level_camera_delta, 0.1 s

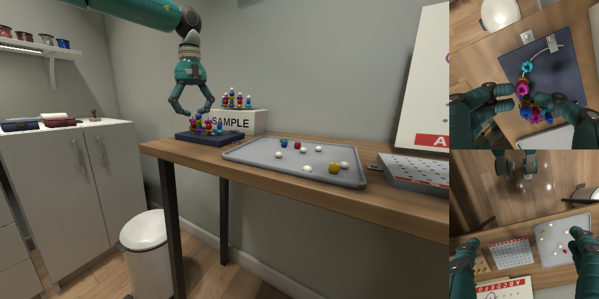R 169 -127 132, 0 100 0, -70 0 71, 126, tips 0 -75 146, 12 74 147, -12 74 147. L -92 43 504, 1 100 1, 87 -2 49, 24, tips 0 21 129, 12 -20 131, -12 -20 131. Base. Camera 918, 0 28 96, 100 0 0

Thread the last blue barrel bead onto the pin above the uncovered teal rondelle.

R500500500 L531480487500502500493t500496499i500503500m500503500
